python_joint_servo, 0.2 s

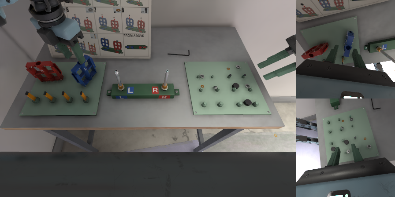R joints 127 74 -104 92 -50 74 -80, 492 -369 93, 0 62 -79, 100 0 1, 36. L joints 130 44 -98 98 -83 88 28, 533 236 111, 0 1 -100, -42 -91 -1, 45. Torso joints 378. Base. Head 0 60. Camera 191 0 437, 50 0 -87, 0 -100 0
right.servo_j([2.209, 1.285, -1.809, 1.603, -0.880, 1.285, -1.403])
right.gripper.move(0.036)
left.servo_j([2.263, 0.769, -1.716, 1.711, -1.448, 1.543, 0.493])
left.gripper.move(0.045)
torso.move(0.378)
base.move(0.000, 0.000, 0.000)
head.move(0.001, 1.049)

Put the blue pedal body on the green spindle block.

right.servo_j([2.209, 1.284, -1.810, 1.604, -0.881, 1.285, -1.402])
left.servo_j([2.259, 0.768, -1.717, 1.716, -1.451, 1.538, 0.508])
left.gripper.move(0.014)
head.move(0.003, 1.048)
